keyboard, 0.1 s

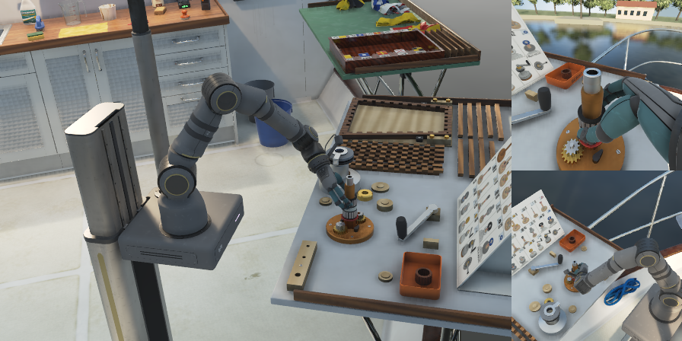R 190 897 1435, 65 74 -15, -22 -1 -98, 46, tips 12 10 105, 18 69 106, 3 68 105. Base. Camera 1003, -4 48 88, 100 8 0

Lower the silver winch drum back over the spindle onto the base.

> a9 r10 w3 z6
